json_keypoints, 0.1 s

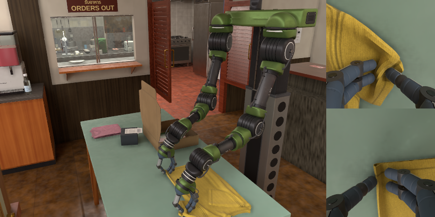R 584 47 18, 0 0 -100, -100 3 0, 11, tips 0 -14 146, 12 15 147, -12 15 147. L 635 342 18, 0 0 -100, 100 -3 0, 14, tips 0 16 145, 12 -15 146, -12 -16 146. Base. Camera 1082 1131 805, -38 -86 -34, -91 42 -2
{"right": {"points": [584.7, 47.6, 138.1, 599.8, 47.0, 18.0, 568.4, 48.0, 18.1], "thumb": [0.0, -13.8, 145.6], "index": [11.5, 14.6, 146.6], "middle": [-11.5, 14.8, 146.6]}, "left": {"points": [635.1, 341.7, 137.6, 652.3, 341.4, 17.7, 618.3, 342.5, 17.6], "thumb": [0.0, 15.9, 144.8], "index": [11.5, -14.9, 146.2], "middle": [-11.5, -15.7, 146.0]}, "base": [0.0, 0.0, 0.000]}

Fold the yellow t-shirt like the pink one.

{"right": {"points": [581.9, 47.9, 136.3, 592.7, 47.2, 16.3, 570.0, 47.9, 16.4], "thumb": [0.0, -8.8, 145.6], "index": [11.5, 9.6, 146.6], "middle": [-11.5, 9.8, 146.6]}, "left": {"points": [633.2, 341.9, 134.7, 646.9, 341.7, 14.6, 619.0, 342.5, 14.7], "thumb": [0.0, 12.9, 145.8], "index": [11.5, -10.9, 147.2], "middle": [-11.5, -11.7, 147.0]}, "base": [-0.1, -0.1, 0.000]}
